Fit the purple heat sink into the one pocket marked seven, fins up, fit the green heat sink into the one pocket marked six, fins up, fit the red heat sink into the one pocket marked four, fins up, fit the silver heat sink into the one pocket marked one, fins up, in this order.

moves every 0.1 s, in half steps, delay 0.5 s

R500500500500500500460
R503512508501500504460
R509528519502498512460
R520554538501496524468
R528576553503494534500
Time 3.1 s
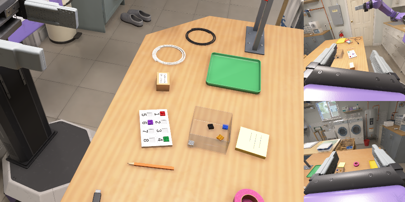C545 R472555332598507480481496402094e346591331 L507586471481507402407532520094e452593577

R533592562504494540500
R536598566504492544500
R534598568504492544500
R534600568502492544500
R534600566502492544500
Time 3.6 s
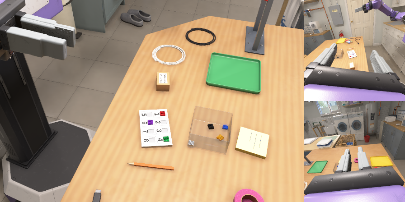C545 R475563337597519482483495402022e348588330 L507586471481507402407532520094e452593577

R534600566504492544500
R534600566504492544500
R534600568504494544500
R532600568504494544500
R532598568504492542500
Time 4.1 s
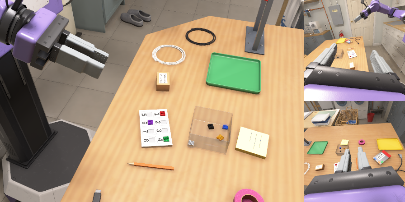C545 R483585352586550489491493401022e360575327 L507586471481507402407532520094e452593577

R532600568504492542500
R532600566504492542500
R535602564504492542500
R537604559504492542500
R539604549504492540500
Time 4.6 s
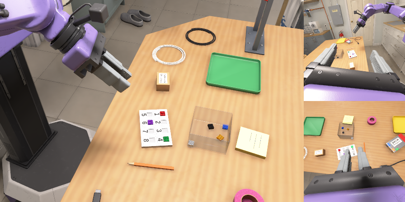C545 R491607367565576495498495400022e381562330 L507586471481507402407532520094e452593577

R542600536503494538500
R538586523502496528500
R530564512502498514500
R519542503
R508526499
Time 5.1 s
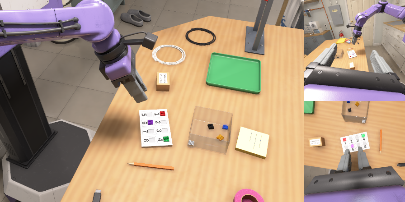C545 R499631380537593500505498400022e408560340 L507586471481507402407532520094e452593577

R502514498
hold
R502502498
hold
hold
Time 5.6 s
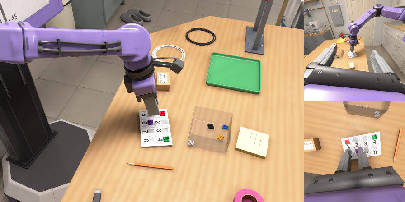C545 R505645384525597502507500400022e420566346 L507586471481507402407532520094e452593577

hold
R499512496
R499526492
R499536490500498500500
R499536490
R499528492
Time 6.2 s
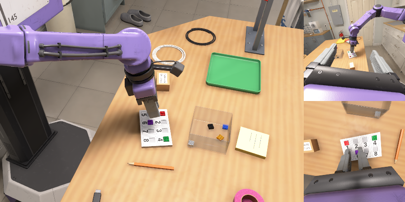C545 R505646383525597502507500400022e420567346 L507586471481507402407532520094e452593577

R499520496
hold
hold
R500500500
hold
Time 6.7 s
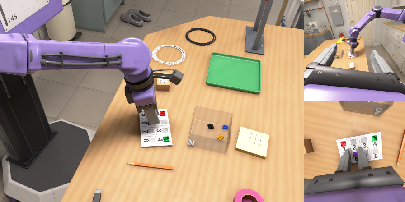C545 R505652382525597502508500400022e421570345 L507586471481507402407532520094e452593577

hold
R500500500500500500488
hold
R500500500500500500496
hold
R498500500500500500496
R498500500500500500504
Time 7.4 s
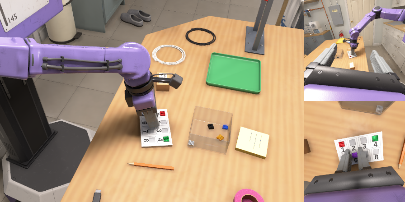C545 R505654381525597502508500400013e421571345 L507586471481507402407532520094e452593577

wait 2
R500492500
R500484498
R501476496
R501476490
R503482475
R502490459
R502502459
R502512471
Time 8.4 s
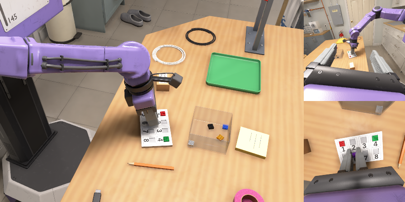C545 R505652381525597502508500400013e420570345 L507586471481507402407532520094e452593577

R500516488
R501514496
R500508500
hold
hold
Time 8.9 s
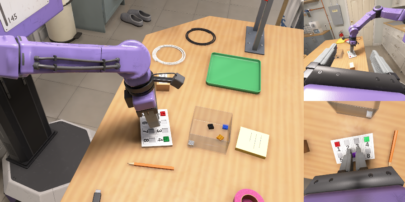C545 R505649375525597502508500400013e418570343 L507586471481507402407532520094e452593577

hold
R500502500
R500506500498502500500
R500510500
R500508500
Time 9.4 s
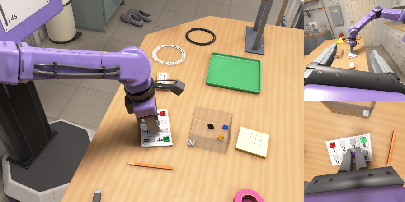C545 R505652374525597502508500400013e418571343 L507586471481507402407532520094e452593577

R500508500
R500506500
hold
hold
R500502500500500500510
R500502500502500500509
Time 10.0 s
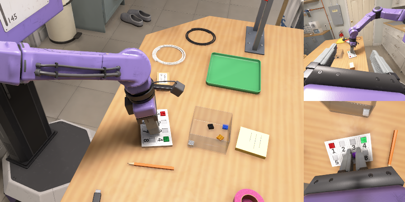C545 R505653374525597501507499400013e419571343 L507586471481507402407532520094e452593577

R500500500
R500494500
R502484498
R507472495
R518468487500500498500
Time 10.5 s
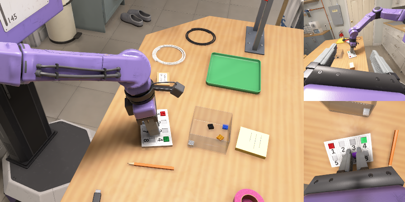C545 R505654374525597501507499400023e419571343 L507586471481507402407532520094e452593577

R537476475499500496500
R551490464499500496500
R550504467
R535512477500500498500
R517514490
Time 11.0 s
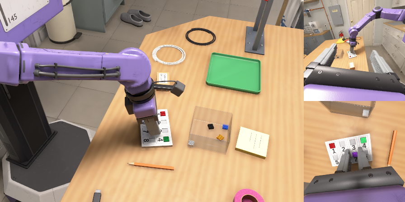C545 R506651374525597502507500400022e418570343 L507586471481507402407532520094e452593577

R505512495
hold
hold
hold
R500506500
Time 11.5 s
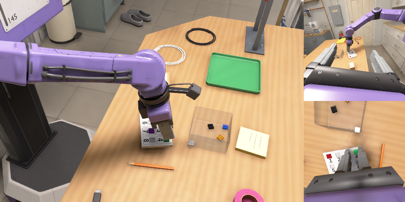C545 R515650367527596502507500400022e423573346 L507586471481507402407532520094e452593577

R500510500
R500514500
R500510500
R500506500
hold
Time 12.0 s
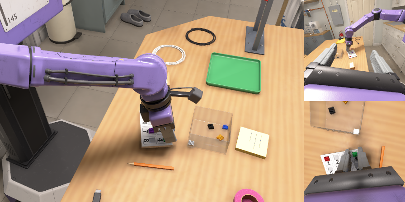C545 R516651367527596502507500400022e423574346 L507586471481507402407532520094e452593577

hold
hold
R500500500500500500488
hold
hold
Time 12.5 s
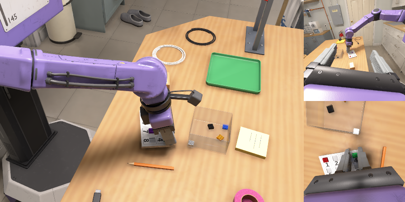C545 R516653367527596502507500400022e423575346 L507586471481507402407532520094e452593577

R500500500500500500496
R500500500500500500496
R500500500500500500504
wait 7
R500494500
R500486500
R497476505
R492472511
R478478529
R464490548
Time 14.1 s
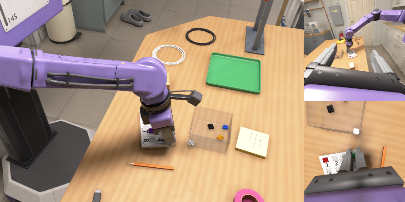C545 R516653367527596502507500400013e423575346 L507586471481507402407532520094e452593577

R454498561
R453502563
R465506550
R476514532
R490516514
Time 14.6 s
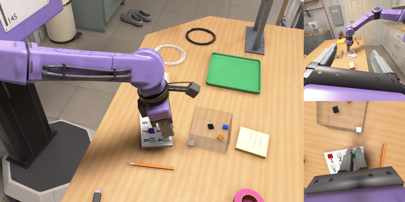C545 R512649372528596502507499400013e421571345 L507586471481507402407532520094e452593577

R497516505
hold
R500504500
hold
hold
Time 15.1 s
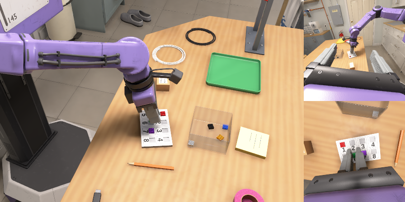C545 R505651381528596501507499400013e420569345 L507586471481507402407532520094e452593577

R498502500
R498506500
R498508500
R500508500
R500508500
R500508500
hold
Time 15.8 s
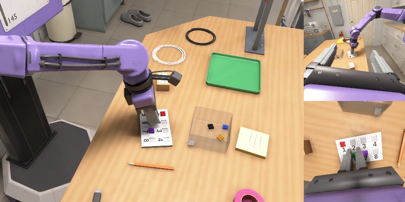C545 R505652382527596502507500400013e420570345 L507586471481507402407532520094e452593577

hold
hold
R500500500
hold
hold
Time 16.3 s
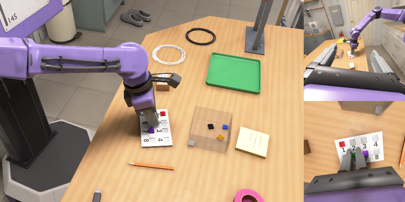C545 R505653382528596502507500400013e420571345 L507586471481507402407532520094e452593577

hold
R500500500500500500510
R500500500500500500509
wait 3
R500494500
R500488500
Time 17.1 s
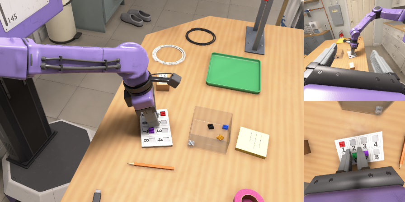C545 R505654382527596502507500400022e420571345 L507586471481507402407532520094e452593577

R505478505
R512472512
R528476528
R544486540
R544500542
R533510532
R516516516500500500500
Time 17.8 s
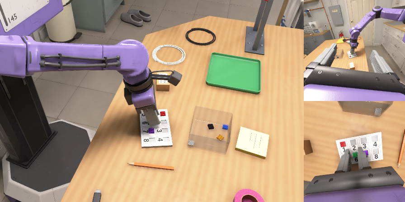C545 R506650382528596502507500400022e420569345 L507586471481507402407532520094e452593577

R505514505
hold
hold
hold
R500506500
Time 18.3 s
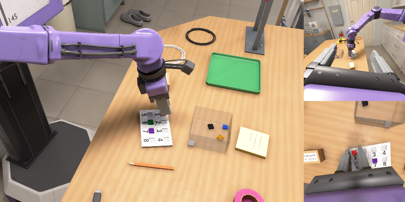C545 R514650390527596502508500400022e428571352 L507586472481507402407532520094e452593577

R500512500
R500514498
R502510500
R500506500
R500502500500500502500
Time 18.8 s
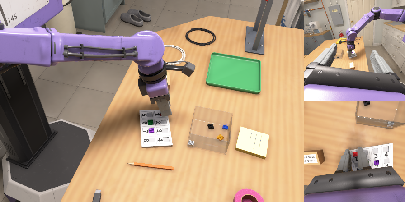C545 R514651390527596502508500400022e428571353 L507586471481507402407532520094e452593577

hold
R500500500
hold
R500500500500500500488
hold
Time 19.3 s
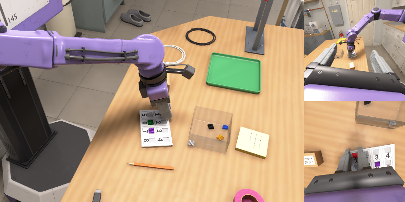C545 R514654390527596502508500400022e428573353 L507586471481507402407532520094e452593577

hold
R500500500500500500496
hold
R500500500500500500496
R500500500500500500504
hold
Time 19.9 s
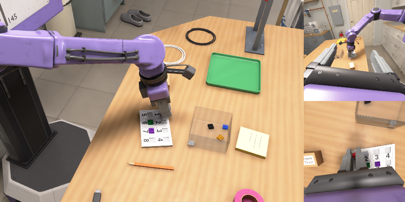C545 R514654390526596502508500400013e429573353 L507586471481507402407532520094e452593577

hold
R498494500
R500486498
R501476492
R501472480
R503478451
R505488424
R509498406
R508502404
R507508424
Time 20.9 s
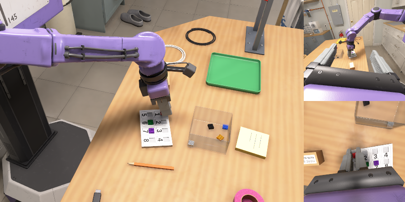C545 R514650388526596502508500400013e428571352 L507586471481507402407532520094e452593577

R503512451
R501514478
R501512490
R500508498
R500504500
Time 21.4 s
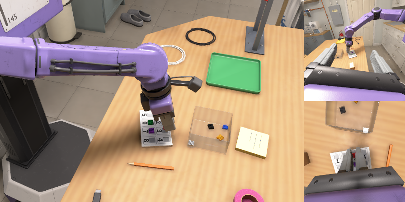C545 R516649370526596502507500400013e423573347 L507586471481507402407532520094e452593577

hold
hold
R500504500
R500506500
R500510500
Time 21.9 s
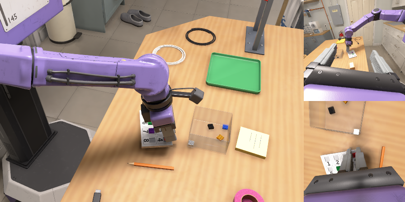C545 R516652367526596502508500400013e423574347 L507586471481507402407532520094e452593577

R500508500500500498500
R500508500
R500506500
hold
hold
hold
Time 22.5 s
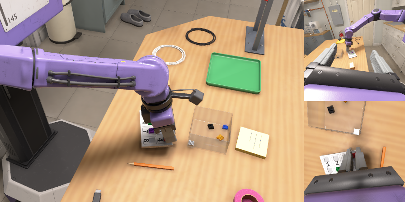C545 R516653367526596502508500400013e424575347 L507586471481507402407532520094e452593577

R498504500
R498502498
hold
hold
R498504500
R500506500
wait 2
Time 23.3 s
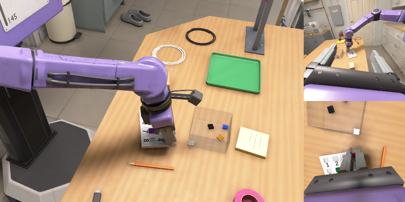C545 R516653367527596502508500400013e423575346 L507586471481507402407532520094e452593577

hold
R500504500500498502510
R500502500500498502509
hold
hold
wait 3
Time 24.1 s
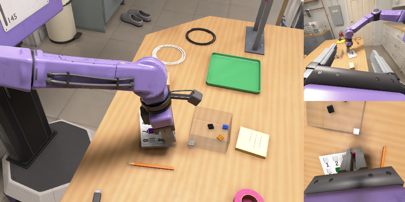C545 R516654367527596502508500400023e423575347 L507586471481507402407532520094e452593577

hold
R500500500500500500487
hold
hold
hold
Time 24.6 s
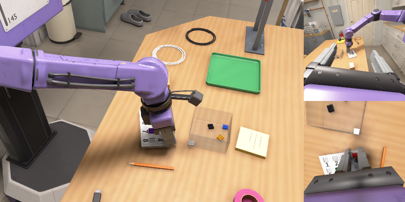C545 R516654367527596502508500400022e423575347 L507586471481507402407532520094e452593577

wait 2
R500498498500502512500
R498496498497502525500
R500498500499502522500
hold
R500504502501500504500
R498504498
R498506498
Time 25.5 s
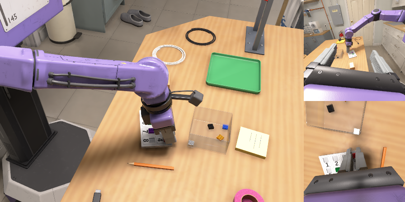C545 R516653367523597502508500400013e426575349 L507585471481507402407532520094e452593577

R500506500
hold
hold
R500502500
hold
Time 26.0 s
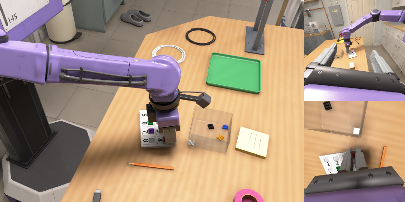C545 R516654367515599501508500400013e428576352 L507585471481507402407532520094e452593577

hold
R500502500500500500510
R500502500500500500509
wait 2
R500498500
R500490500
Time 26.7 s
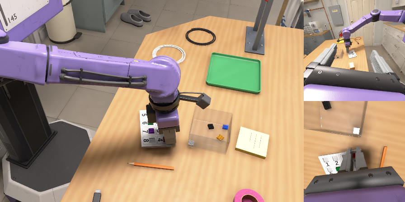C545 R516654367515599501508500400014e428576352 L507586471481507402407532520094e452593577

R500476500500504498500
R500456498499512494500
R511436494499522492500
R533420491498530488500
R561424487498536488500
R585448486498536486500
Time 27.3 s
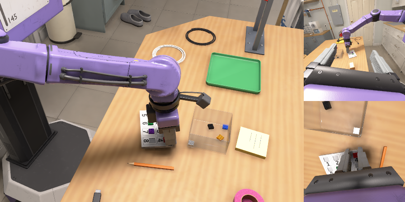C545 R516653367515599501507500400022e428575352 L507586471481507402407532520094e452593577

R585474486498532488500
R569492488499526490500
R545500491499516492500
R521506495499508496500
R508508499
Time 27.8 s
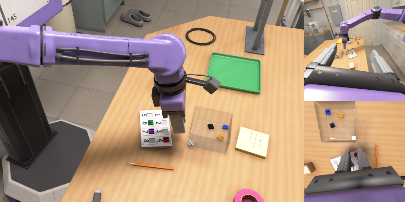C545 R524638365523597496485499401022e430570356 L507585471481507402407532520094e452593577

hold
hold
R500500500
hold
hold
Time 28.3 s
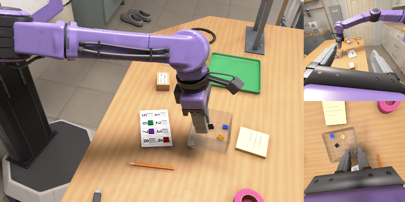C545 R534637363526596492473500404022e436575364 L507586471481507402407532520094e452593577

hold
R504508528
R507516551
R505528552500498500500
R502532526500496500500
R495534507
R490528499
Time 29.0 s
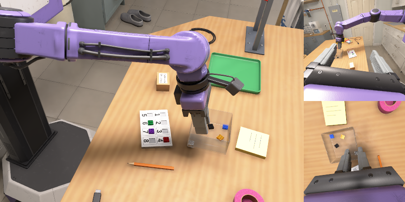C545 R534638364527596492473500404022e437575364 L507586471481507402407532520094e452593577

R482516501
R477506505
R473500506
R475500506500500502500
R486502500504500514500
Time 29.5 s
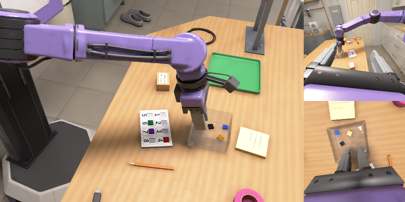C545 R535645371526596493475500403022e438577366 L507586471481507402407532520094e452593577

R498502498505500523500
R502504500507500521500
R503500504504500512500
R500500502
hold
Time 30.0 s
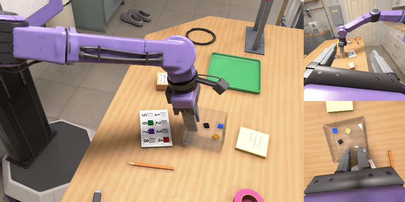C545 R530645372525597493475500403022e435575361 L507585471481507402407532520094e452593577

hold
R500510486500500502478
R501520476
R500532470
R499536476500500502500
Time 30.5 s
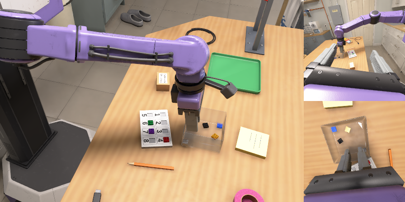C545 R530646372515599496475500403022e439578368 L507586471481507402407532520094e452593577

R498532486
R497524496
R500516498
R500514500
R500512498
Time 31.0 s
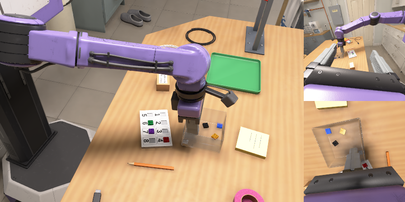C545 R530650367514599496475500403000e439582368 L507586471481507402407532520094e452593577

R500508500
R502508502
R505508503500500498500
R507508505499500496500
R507508507
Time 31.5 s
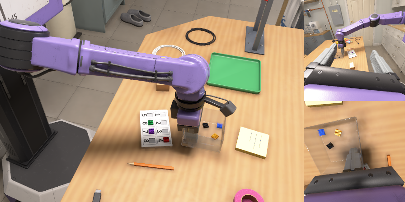C545 R530654367514599496474500403000e440584369 L507585471481507402407532520094e452593577

R509508509499500496500
R509508509499500496500
R509508509499498494500
R509508507
R507508507499500496500
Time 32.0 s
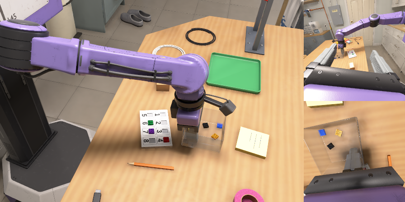C545 R530654367516599496474500403000e440584369 L507585471481507402407532520094e452593577

R509508507499500496500
R509508507499500494500
R509508507
R507508507501500496500
R507508507501500496500
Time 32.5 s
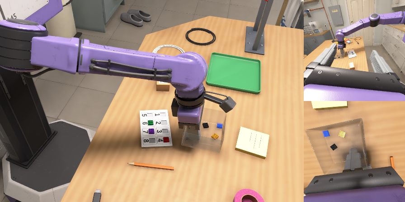C545 R532654369519598495475500403000e440584369 L507585471481507402407532520094e452593577

R507508507499500494500
R509508509
R509508509499500496500
R509506509499500496500
R507504505
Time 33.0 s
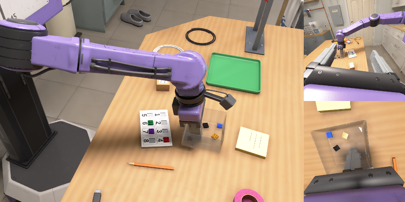C545 R533654370522597494475500403000e439583368 L507585471481507402407532520094e452593577

R505500503
R502492502
R500486500
R500486500
hold
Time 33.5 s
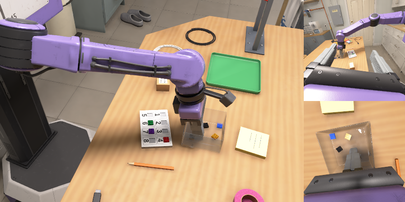C545 R535654371525597493475499403000e440583368 L507585471481507402407532520094e452593577

R500496500
hold
hold
R491500491500500500522
R484502484
